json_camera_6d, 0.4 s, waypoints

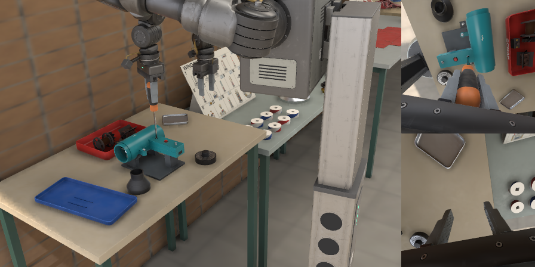R 24 -172 1803, 4 90 43, 60 -37 71, 56. L -159 -120 1499, 4 90 43, -48 -36 80, 29. Base. Camera 791, -4 -90 -44
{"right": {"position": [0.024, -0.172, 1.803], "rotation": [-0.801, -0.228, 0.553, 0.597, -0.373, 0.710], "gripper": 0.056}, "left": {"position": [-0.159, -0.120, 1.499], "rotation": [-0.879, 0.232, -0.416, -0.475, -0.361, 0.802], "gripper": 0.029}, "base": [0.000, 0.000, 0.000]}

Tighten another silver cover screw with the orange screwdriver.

{"right": {"position": [0.024, -0.172, 1.803], "rotation": [-0.801, -0.227, 0.554, 0.597, -0.373, 0.710], "gripper": 0.056}, "left": {"position": [-0.160, -0.118, 1.501], "rotation": [-0.927, -0.138, 0.349, 0.375, -0.414, 0.830], "gripper": 0.000}, "base": [0.000, 0.000, -0.001]}
